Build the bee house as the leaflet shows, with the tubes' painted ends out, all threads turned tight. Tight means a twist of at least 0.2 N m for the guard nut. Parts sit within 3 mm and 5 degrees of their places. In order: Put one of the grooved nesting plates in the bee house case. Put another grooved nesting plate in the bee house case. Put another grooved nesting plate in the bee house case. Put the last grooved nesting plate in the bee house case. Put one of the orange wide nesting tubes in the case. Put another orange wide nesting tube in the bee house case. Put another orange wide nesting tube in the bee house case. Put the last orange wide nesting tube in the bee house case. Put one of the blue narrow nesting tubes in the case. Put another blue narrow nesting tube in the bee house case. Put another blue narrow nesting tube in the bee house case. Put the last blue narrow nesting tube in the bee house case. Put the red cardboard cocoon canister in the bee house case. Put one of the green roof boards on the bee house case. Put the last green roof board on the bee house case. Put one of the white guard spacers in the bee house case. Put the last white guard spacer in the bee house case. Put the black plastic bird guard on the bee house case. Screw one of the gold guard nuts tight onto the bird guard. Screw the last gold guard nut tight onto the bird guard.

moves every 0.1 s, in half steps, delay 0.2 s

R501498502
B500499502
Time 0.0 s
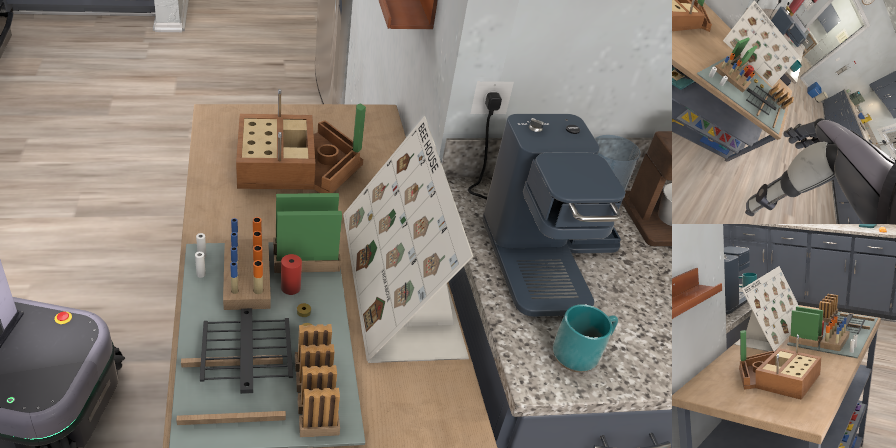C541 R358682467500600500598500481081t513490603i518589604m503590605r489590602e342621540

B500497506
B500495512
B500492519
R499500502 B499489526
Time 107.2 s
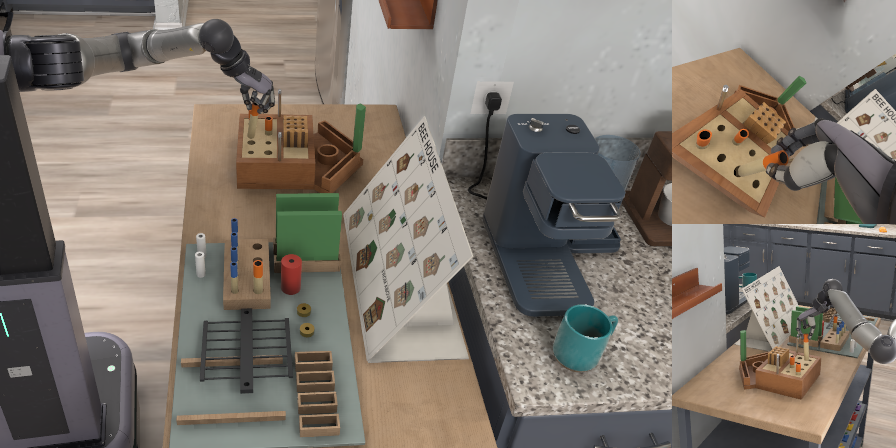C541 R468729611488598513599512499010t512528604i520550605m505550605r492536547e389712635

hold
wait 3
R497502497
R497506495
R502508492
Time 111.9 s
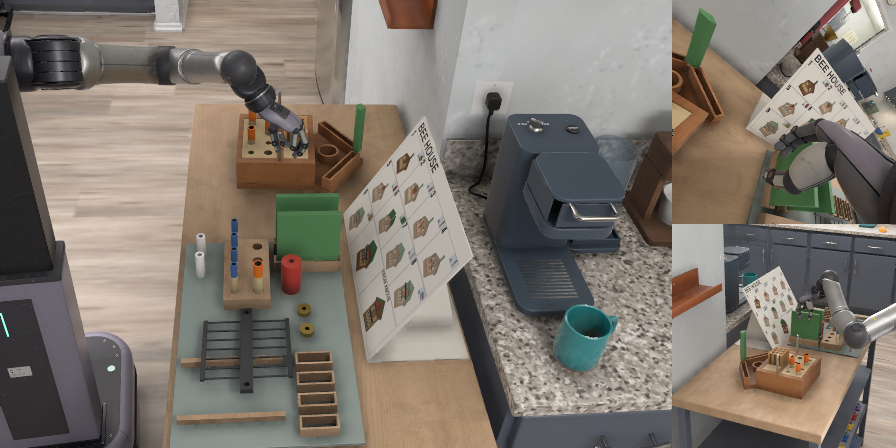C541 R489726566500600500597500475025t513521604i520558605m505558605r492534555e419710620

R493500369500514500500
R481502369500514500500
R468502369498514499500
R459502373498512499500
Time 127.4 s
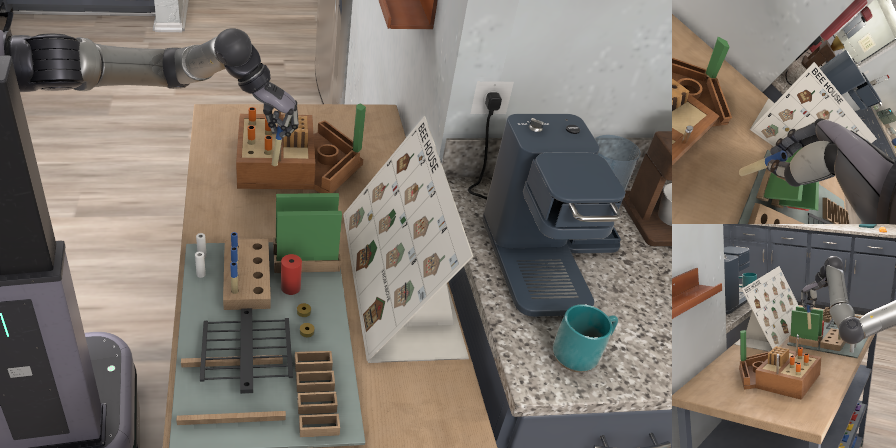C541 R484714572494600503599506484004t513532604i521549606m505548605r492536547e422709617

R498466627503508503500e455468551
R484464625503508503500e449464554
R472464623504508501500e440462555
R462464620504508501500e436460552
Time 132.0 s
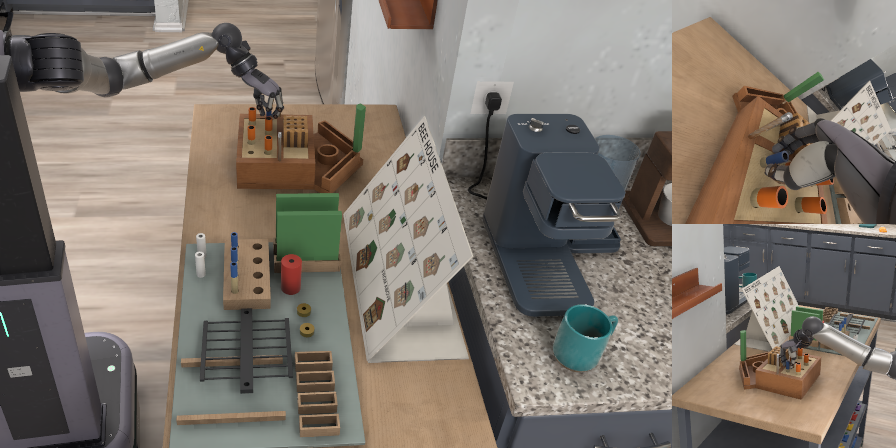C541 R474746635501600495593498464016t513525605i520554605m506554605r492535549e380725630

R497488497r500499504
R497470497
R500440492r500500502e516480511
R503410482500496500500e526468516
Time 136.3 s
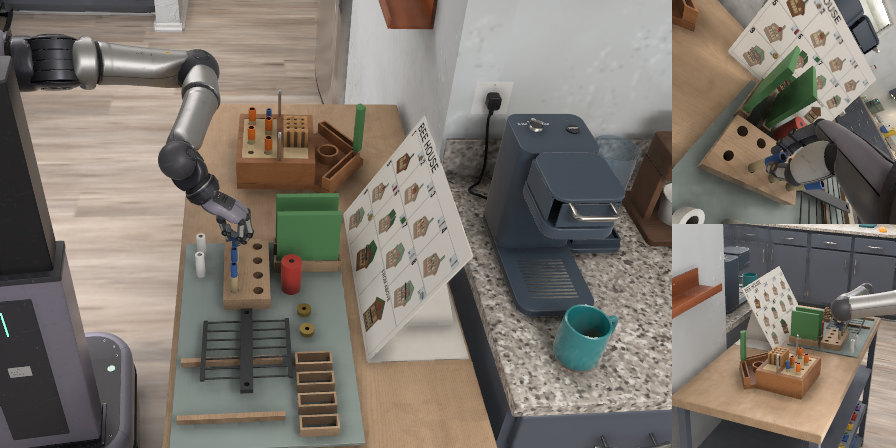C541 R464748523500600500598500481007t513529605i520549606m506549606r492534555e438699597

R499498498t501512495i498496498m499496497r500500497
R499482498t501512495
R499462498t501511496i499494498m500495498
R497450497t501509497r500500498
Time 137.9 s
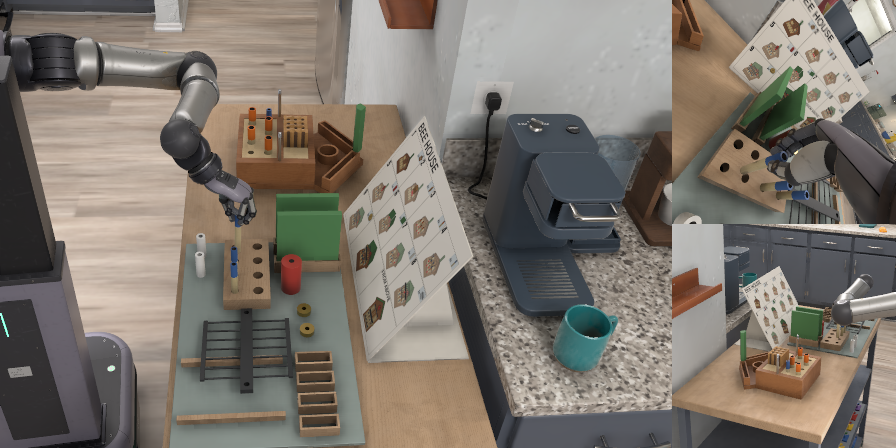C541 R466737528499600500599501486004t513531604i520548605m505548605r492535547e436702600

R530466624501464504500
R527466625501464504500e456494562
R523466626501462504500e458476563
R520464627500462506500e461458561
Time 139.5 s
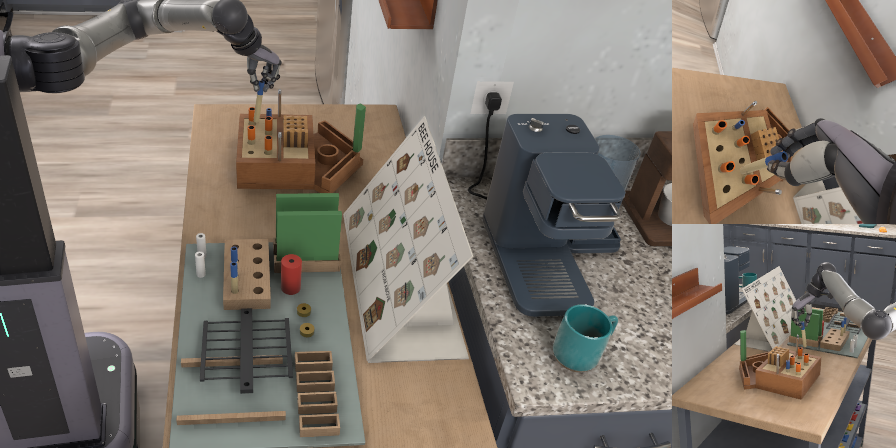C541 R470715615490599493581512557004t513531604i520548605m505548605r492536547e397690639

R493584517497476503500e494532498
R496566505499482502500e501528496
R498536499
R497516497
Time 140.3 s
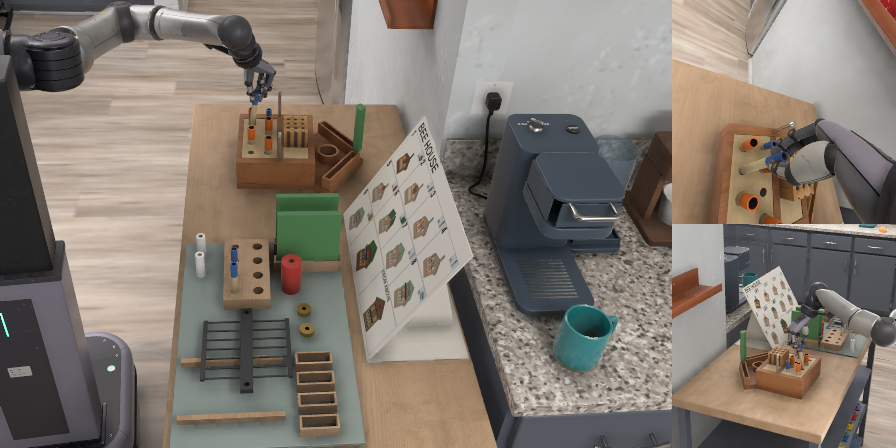C541 R467730627490599488565515575004t513531604i520548605m505548605r492536547e390695640

hold
R499502496498500501500
R501506496495500503500
R504508501
R505504504500500500500
R497502497509500492500
R486502485517500484500
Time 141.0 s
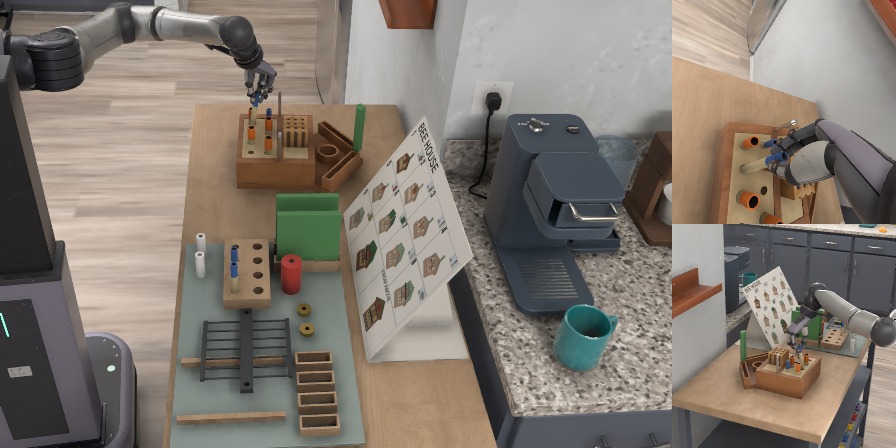C541 R467731626489598486565518574004t513531604i520548605m505548605r492536547e391695640

R476504476523500480500
R475506472525500478500
R483504478517500484500
R491502487
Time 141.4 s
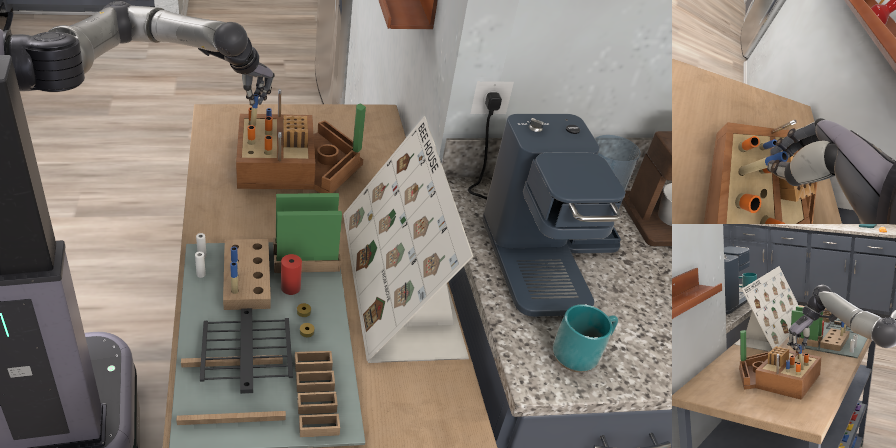C541 R466732625496600494566507575004t513531604i520548605m505548605r492536547e389695640

hold
hold
hold
R496520499
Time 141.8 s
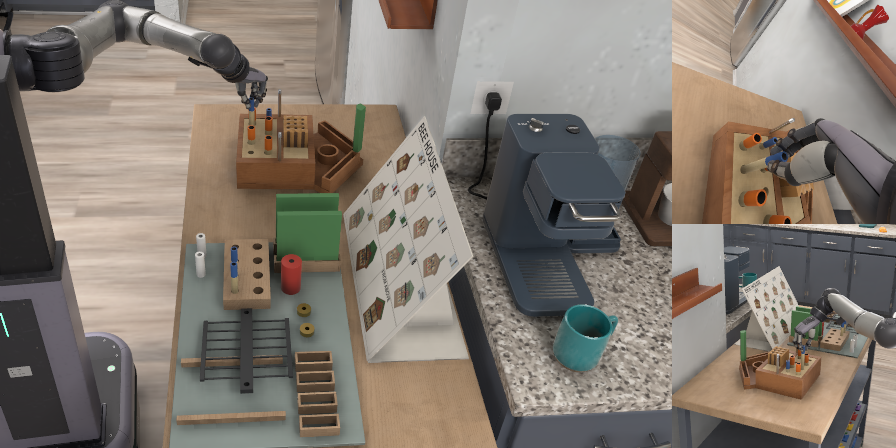C541 R464733623503600502566497575004t513531604i520548605m505548605r492536547e387695641

R496540499e497524497
R496560499
R499560498t500507498m500497499
R499550498t500503499i499498499m500499499
R499534498t500499500i500501500m500501500
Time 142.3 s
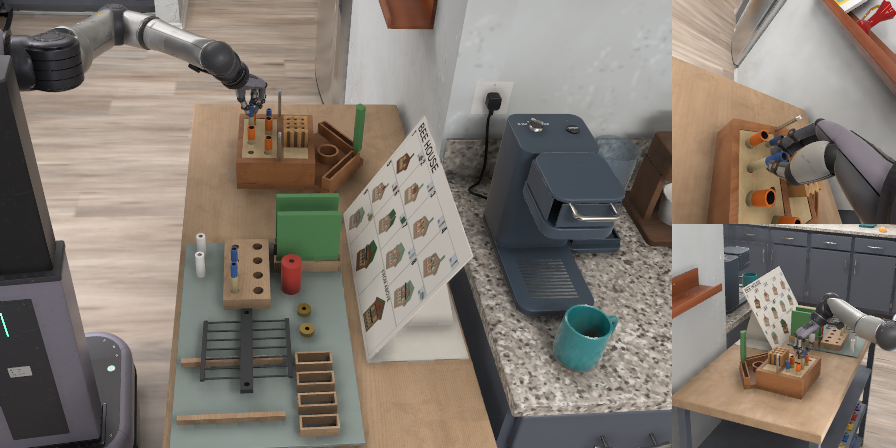C541 R464740624502600502566497575004t513531604i520548605m505548605r492536547e386699640

R499518498t500498500i500503500m500502500
R499508498t500497500i500504500m500503500
Rt500496500i500504500m500504500
Rt500494500i500505500m500506500r500499504
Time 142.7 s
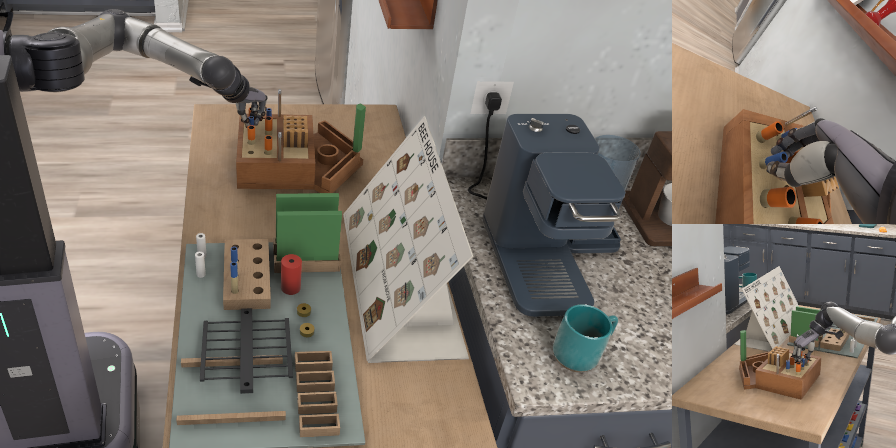C541 R464746624502600502566497575008t512529605i520550605m505550605r492536547e386700640

Rm500504500r500498505
Rr500498506
R499494498r500499505
R499478498r500500504
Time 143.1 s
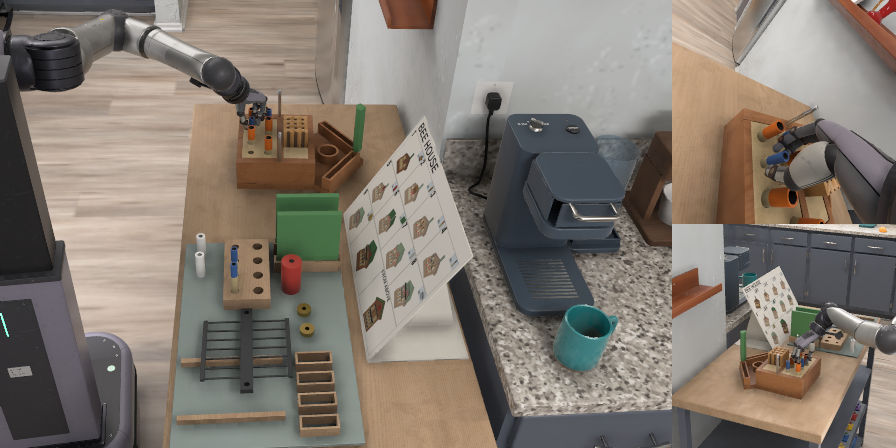C541 R464746623502600502566497575019t512524605i520555605m505555605r492534550e386700640

R499454496502502501500
R502422488502508501500e510476503
R506402475499514502500
R515406442499520502500
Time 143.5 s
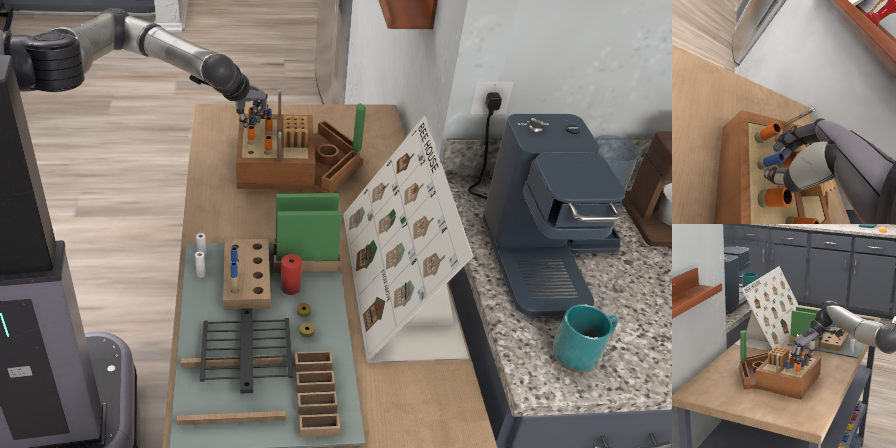C541 R464743623503600502566497575020t512523604i520556605m505556605r492534555e386699640

R527428410499522502500e569476485
R537458384500522500500e592484473
R542482373500520500500e601492463
R541496368500520500500e604496452
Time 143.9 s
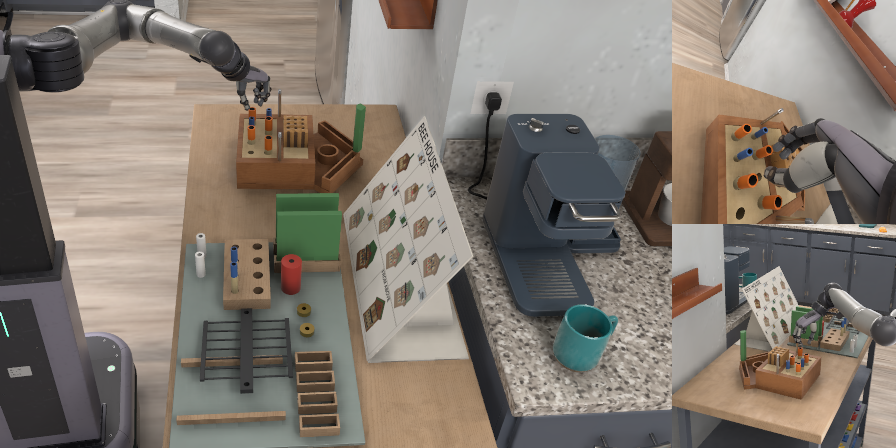C541 R468727613502600501574498567020t512523604i520556605m505556605r492534555e396693638

R538500367500520500500e603498443
R534500364500520500500e598496437
R526500364500520500500e591496433
R518502361498520499500
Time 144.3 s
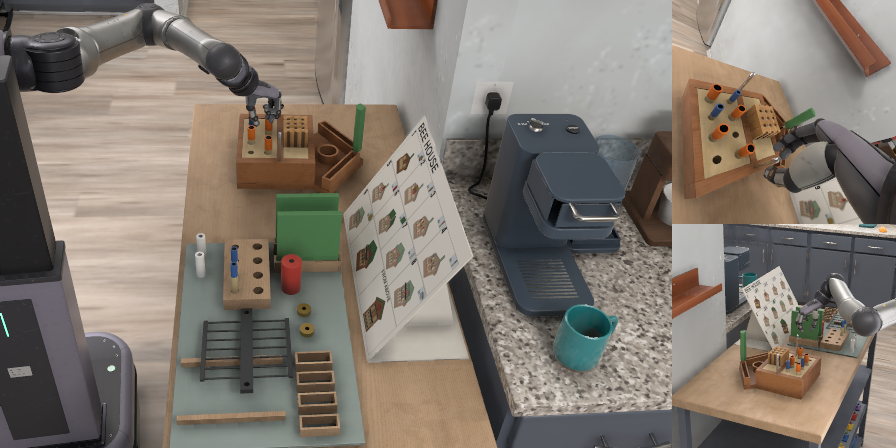C541 R474726594502600501581498559020t512523604i520556605m505556605r492534555e409692632

R508502361498520501500
R500500360498520501500
R489500361500520500500
R480502363500520500500
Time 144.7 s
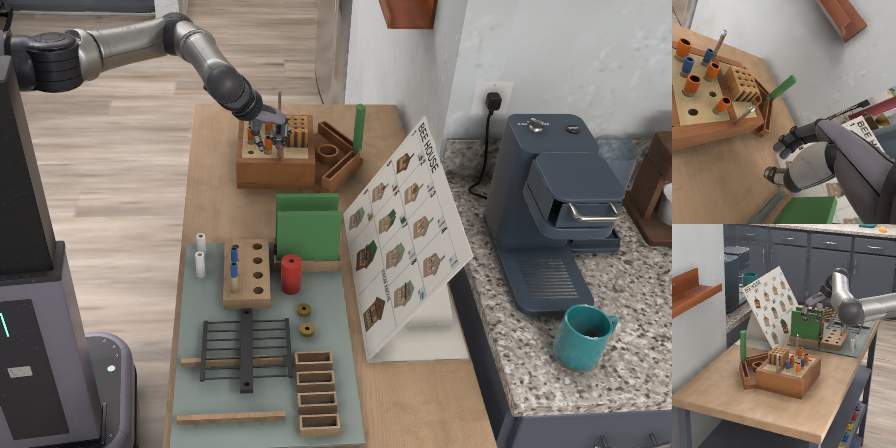C541 R478727570501600501587499549020t512523604i520556605m505556605r492534555e425691620

R472502364500520500500
R465502366500518500500
R458502367500518500500
R457504366499520502500
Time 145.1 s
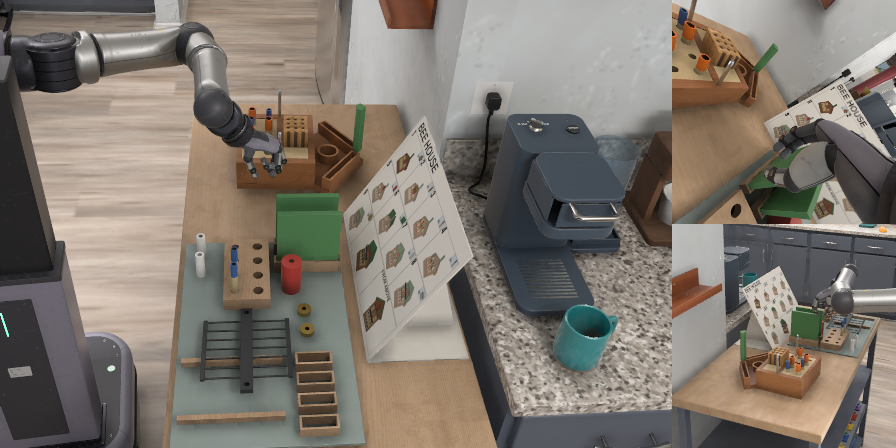C541 R475727543501600501593499536020t512523604i520556605m505556605r492534555e438688600

R455512372499520502500
R462536389498522501500
R469560414498520499500
R480566448498518499500
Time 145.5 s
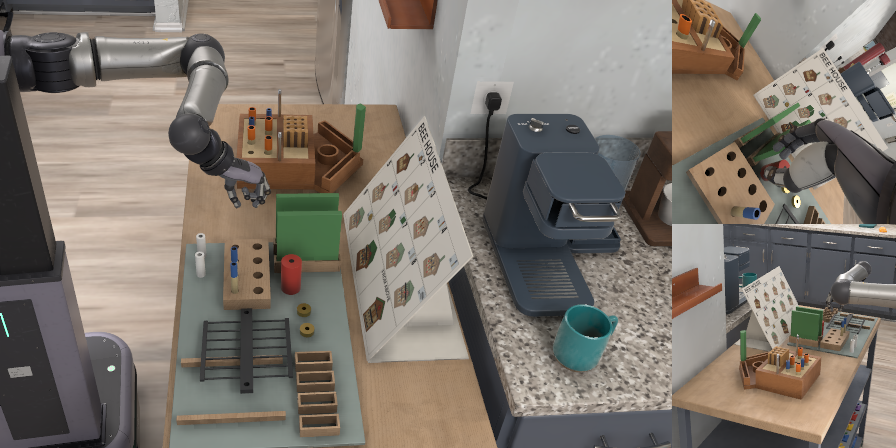C541 R469728523500600501596500527020t512523604i520556605m505556605r492534555e443686586

R489556474500512500500
R495532490
R497516497
hold
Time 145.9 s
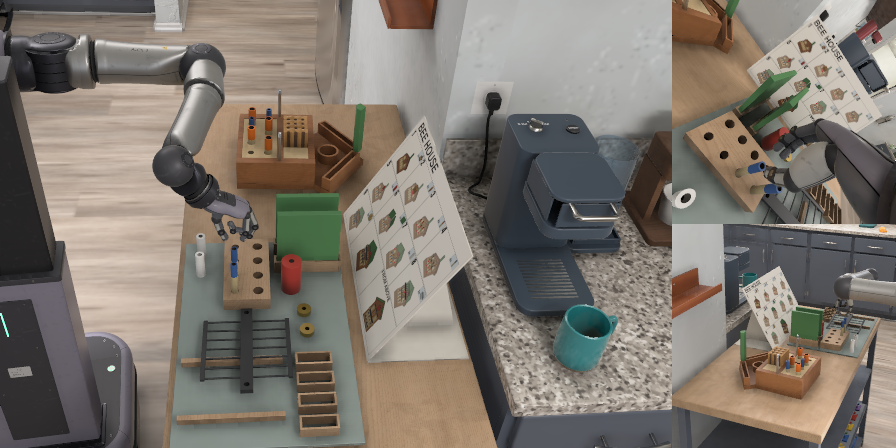C541 R465738512500600500599500517020t512523604i520556605m505556605r492534555e444685577

hold
hold
hold
hold
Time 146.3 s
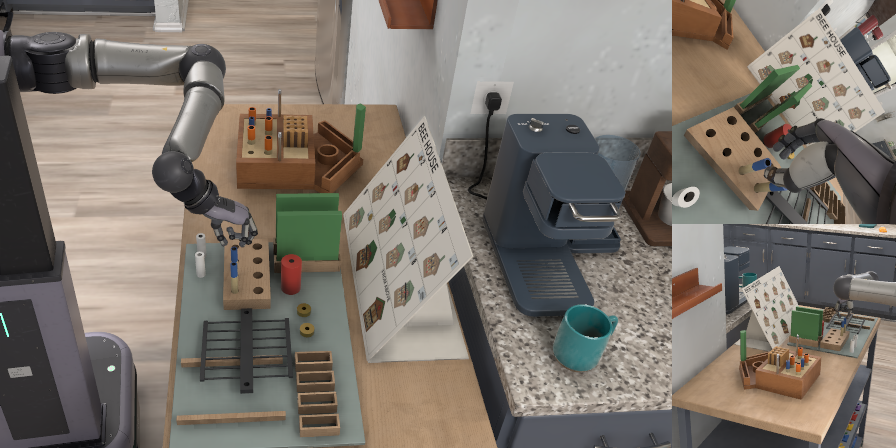C541 R465740512500600500599500516020t512523604i520556605m505556605r492534555e444686577

R499514498
R501530498t500504500i500497500m500496500
R501544498t500505500i500496500
R499542498498500499500i500496500m500495500
R499528498t500505500i500496500m500495500
R496514499t500505500i500496500m500495500
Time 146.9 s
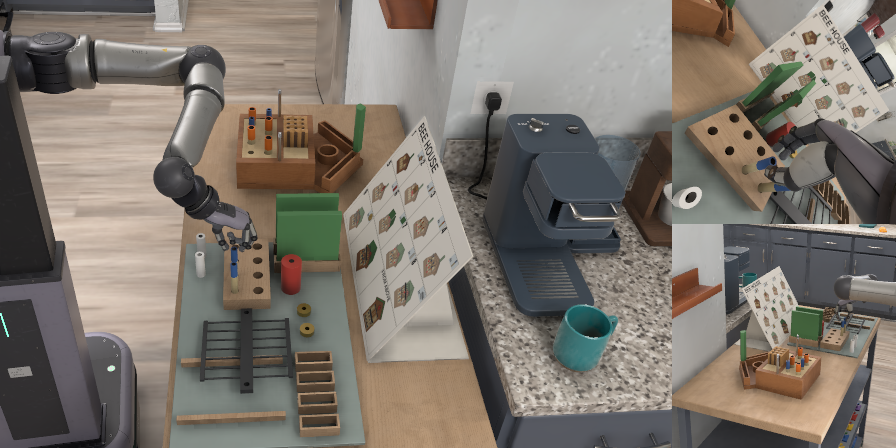C541 R465745512500600500599500516014t512526605i520553605m505552605r492534555e444686576

Ri500496500m500495500
Rt501500500i499499500m500497500
Rt501505498i499499499m500499499
R499498498t501510497i499497499m500498498r500500498
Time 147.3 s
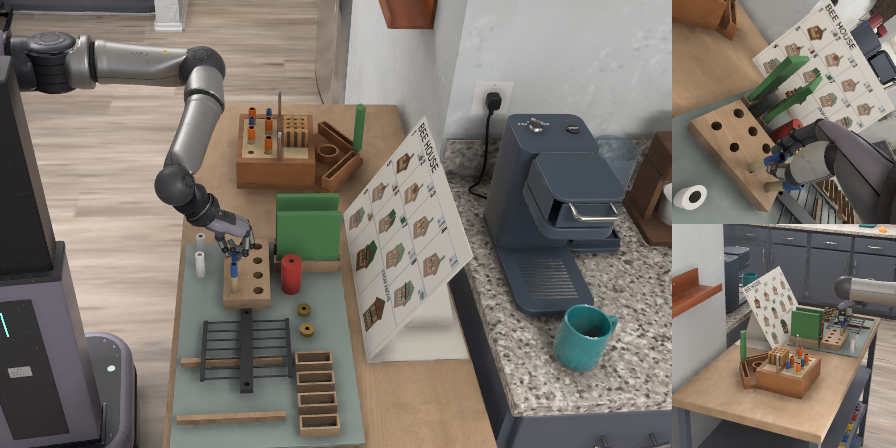C541 R465748512500600499599500516007t512529605i521550605m505548605r492534555e444686576

R499482498t501513495i499495498m500497497
R499464498t501511496i499494498r500500497
R499452498i498492498m500496499
R499452498i498492497r500500498
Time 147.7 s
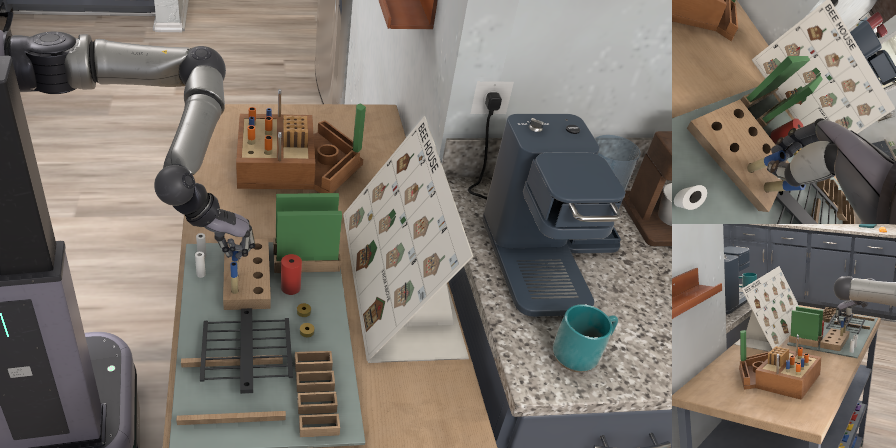C541 R465747512500600499599500516004t512532604i520551605m505547604r492534554e444686576

R499466498r500500498
Rm500498499r500500498
hold
Rr500500498
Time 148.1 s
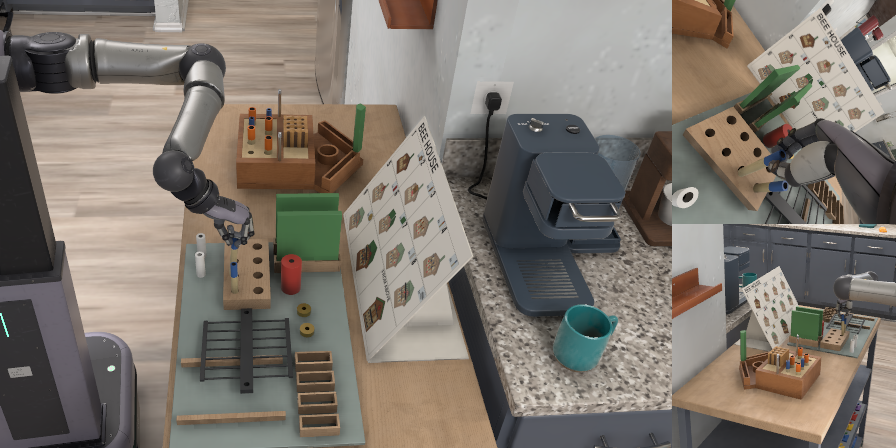C541 R465739512500600499599500516003t512532604i520550605m505545604r492534551e444685578

hold
R498500499
R502496515r500501498
R506490535500498500500
R514480567499494502500
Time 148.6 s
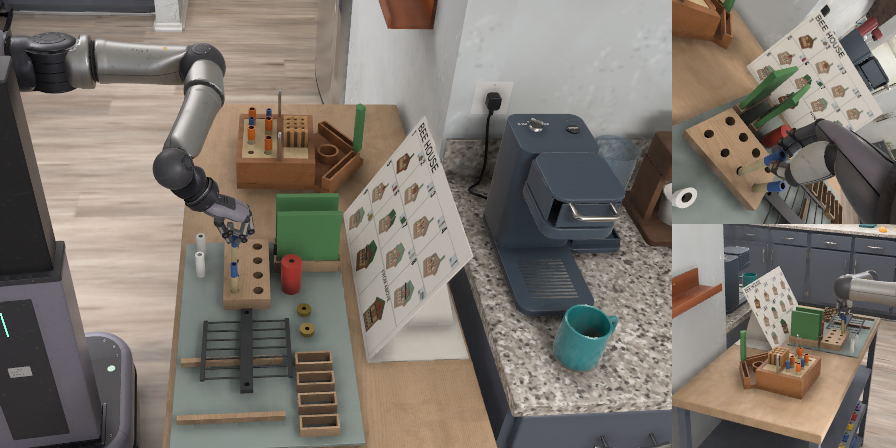C541 R465739512500600499599500516003t512532604i520550605m505546604r492534549e444686578

R519474591499490504500
R521468611499490504500r500501499
R523468620499488504500
R524466624499488502500
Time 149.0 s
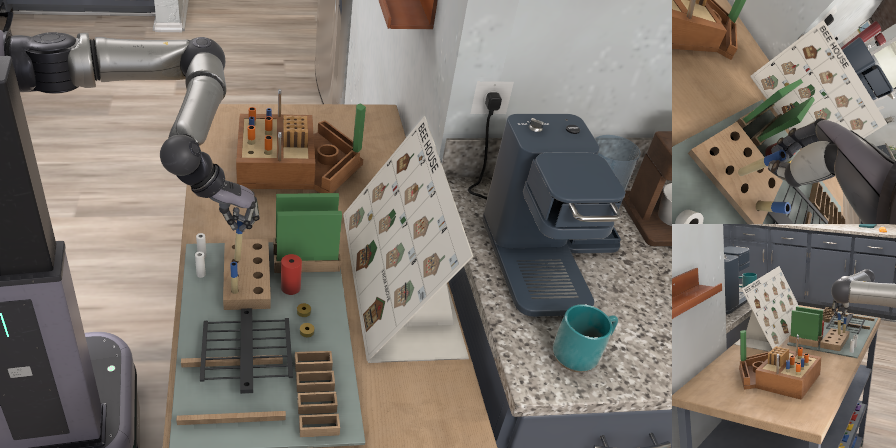C541 R467736522499600499598501518003t512532604i520550605m506546604r492535547e442686588

R524466624499488504500
R521464625497488503500
R519466625497488503500
R517466626498488501500
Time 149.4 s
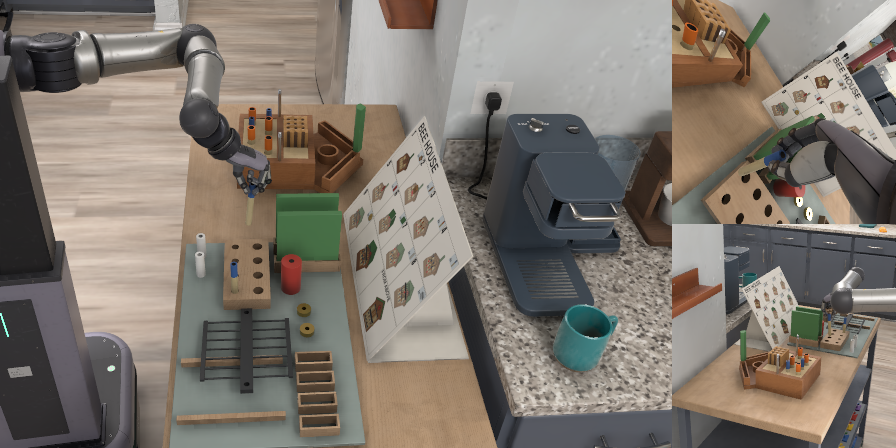C541 R472730543498600497597503525003t512532604i520550605m506546604r492536546e435689607

R515466625499490502500
R515464625499490502500
R512464627499492502500
R508464626499492502500
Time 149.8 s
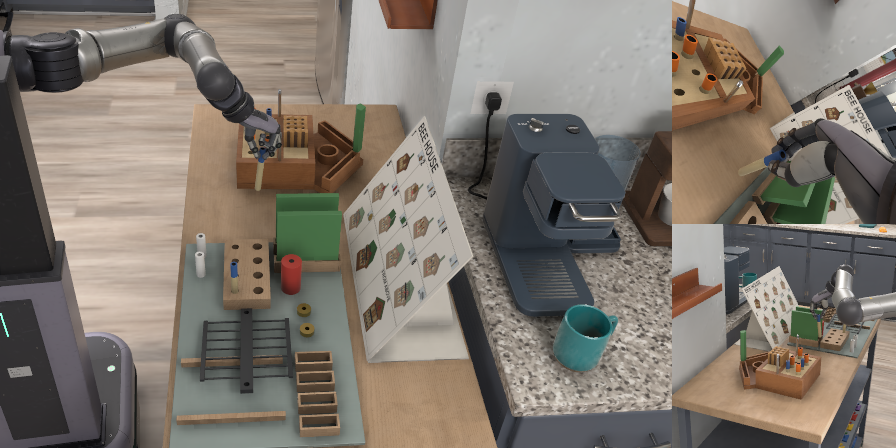C541 R475724565496600495595505531003t512532604i520550605m506546604r492536546e423691622

R504466626499490502500e432508545
R502464628499490502500e437508537
R500468627498488501500e441510530
R500486625498488501500e444510525
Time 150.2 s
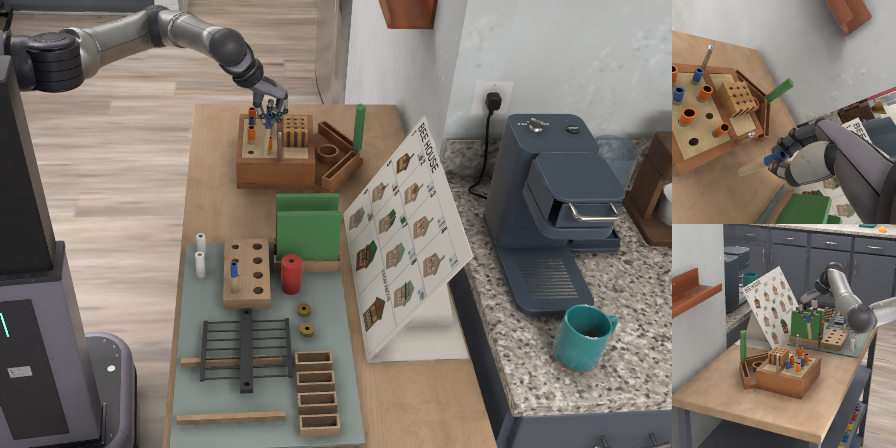C541 R477718591495600493593507537003t512532604i520550605m506546604r492536546e408692633

R499510615498486501500
R500550585497488503500
R498578549498488501500m499499500e471532506
R499582518499492502500e483534501
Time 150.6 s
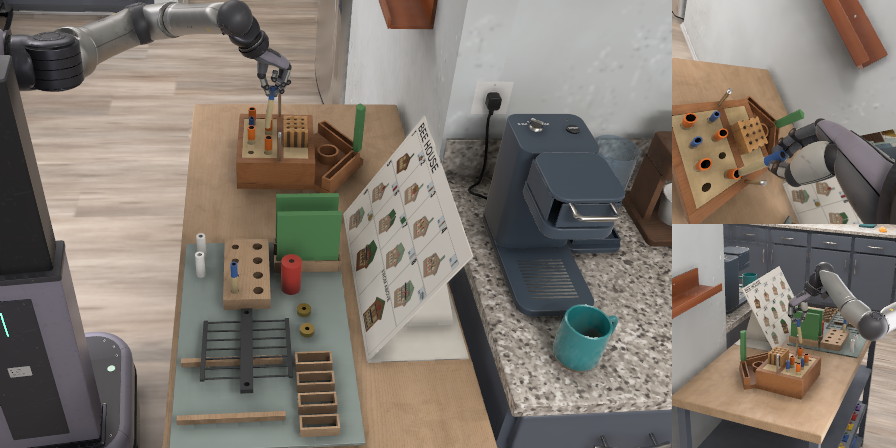C541 R478716612494599491590509544003t512532604i520550605m506546604r492536546e398694637

R499564504500494500500e492528498
R499536498
hold
hold
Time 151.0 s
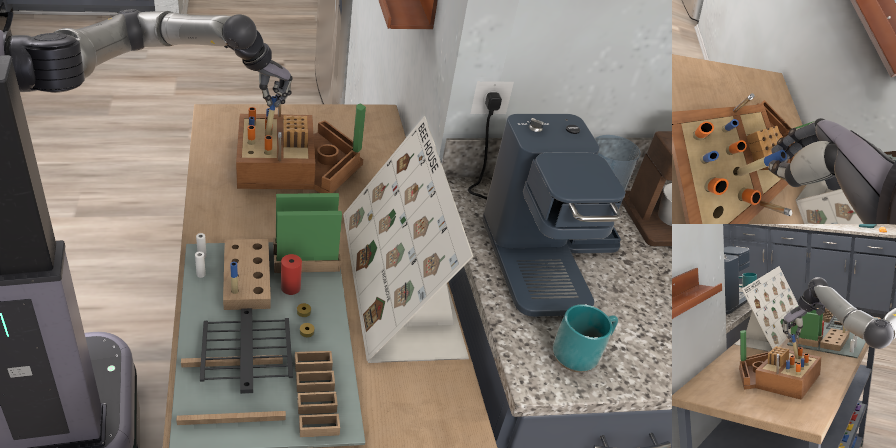C541 R478728617493599490587511547003t512532604i520550605m505546605r492536546e396699638

hold
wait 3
R497502497499500498500t502508498i499491497
R497506497497500497500
R499508502
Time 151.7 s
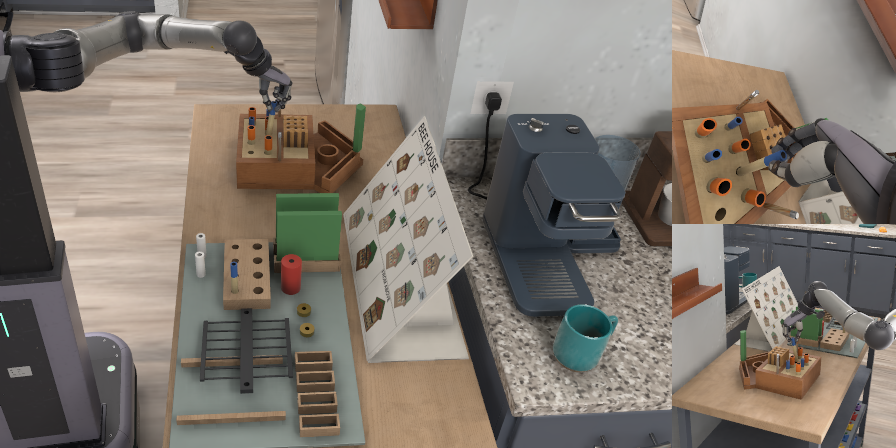C541 R478730617494599490587511548003t512532604i520550605m504546605r492536546e395699638

R503506505501500498500
R497504497509500492500
R488504486517500484500
R476506474523500478500
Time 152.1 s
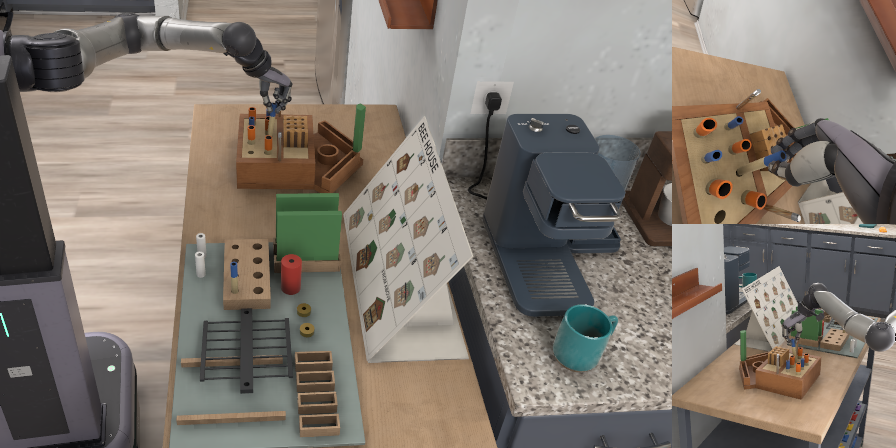C541 R478732617495599489587510548003t511532604i520549605m504546605r492536546e394700638

R475506472525500478500
R482504478517500484500
hold
hold
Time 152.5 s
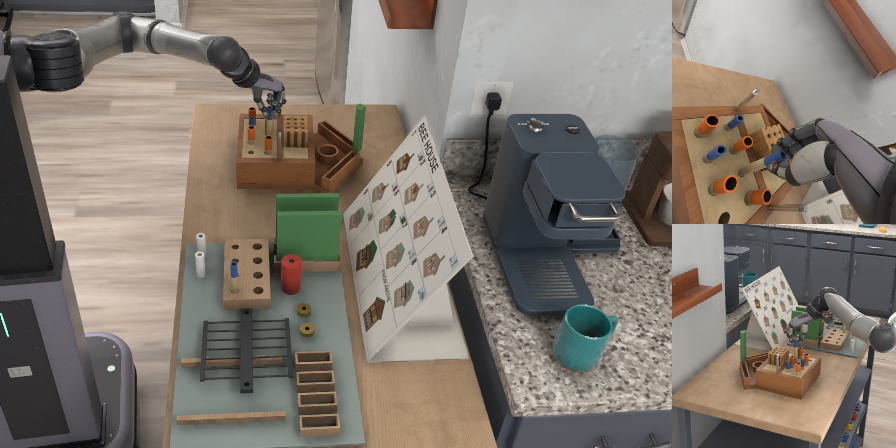C541 R475733614507600502587493548003t511532604i521549605m504546605r492536546e391700639

hold
R496518499501500502500e501514496
R498540499501500504500
R499558498t504509497
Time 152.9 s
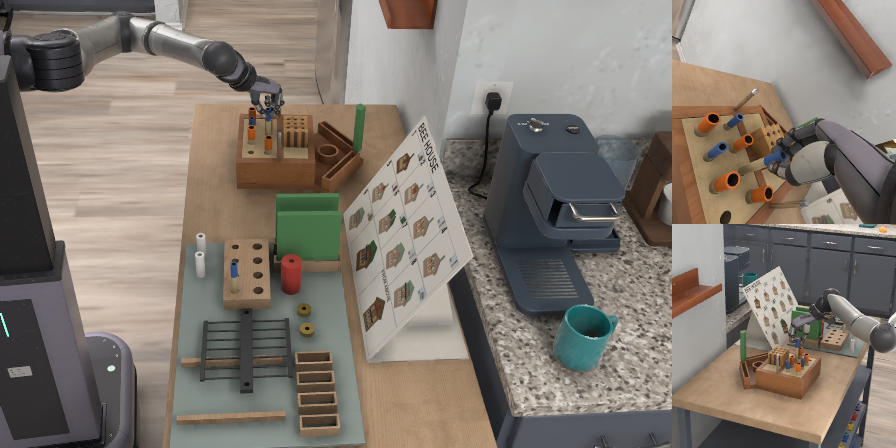C541 R475733614509600504587490548003t511532604i521549605m504546605r492536546e391700639

R499560498t503507498i499494498m500499500
R497548497t501502500i499498500m500499500
R497534497t500499500i500501500m500501500
R499518498t500498500i500502500m500503500
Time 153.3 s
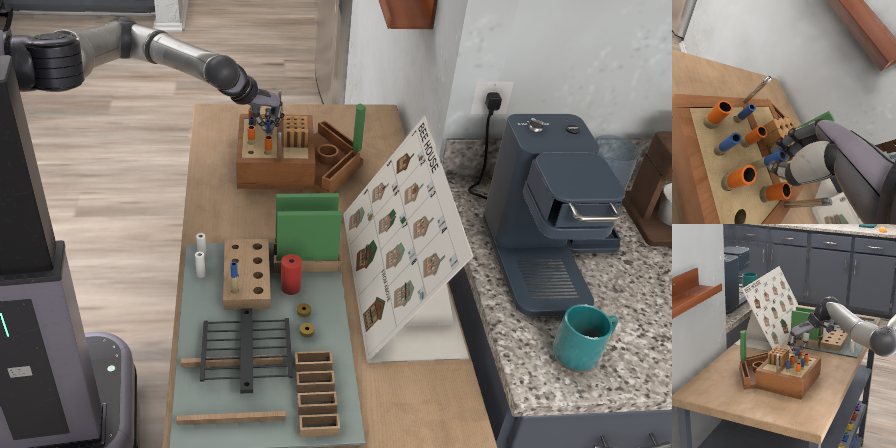C541 R475742614507600504587492548004t512532604i521550605m505546605r492536546e390703638

R499508498t500497500i500503500m500504500
Rt500496500i500504500m500505500
Rt500494500i500505500m500507500r500499504
Rt501495500i499502500r500499505
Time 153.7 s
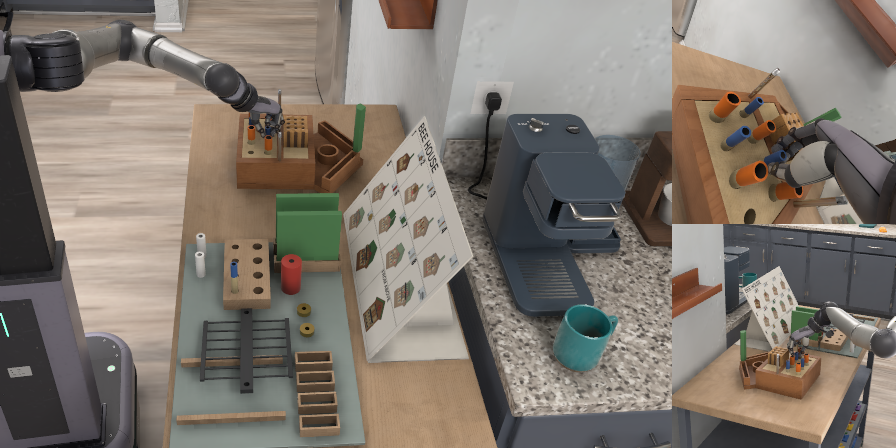C541 R475746614507600504587492548009t511529604i521552605m505549605r492536546e390705638

Rr500500506
R499490498m501502501r500499505
R499472498r500499504
R500444494500504500500e505484504
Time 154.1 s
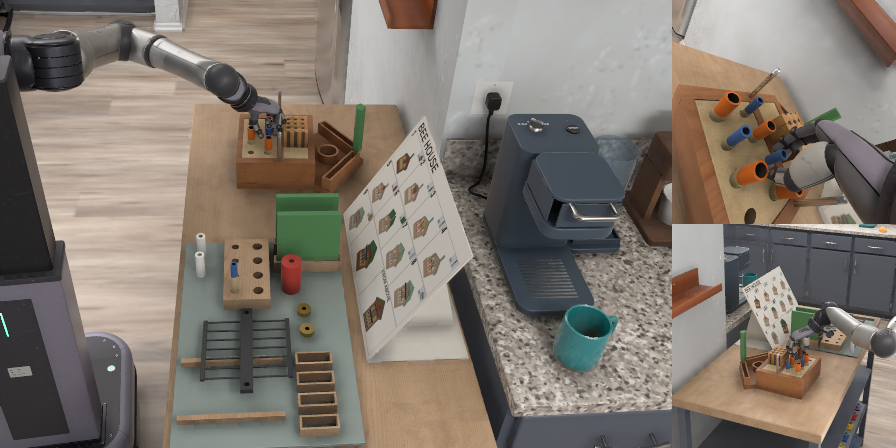C541 R475746614507600504587492548019t512524604i520555605m505555605r492535552e390705638

R501414484500516500500e507472506
R507404462499528502500r500500501e518468503
R515412429499538502500e542470494
R523438396499540502500
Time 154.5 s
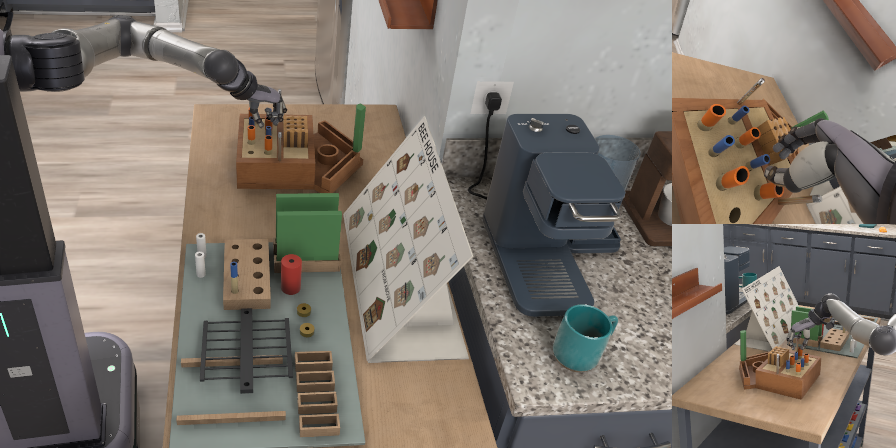C541 R475734611507600503591492541019t512524604i520555605m505556606r492534555e391701639

R529468375499538502500
R529488367499536502500
R528500364499534502500e588494455
R526500364499534502500e586500450
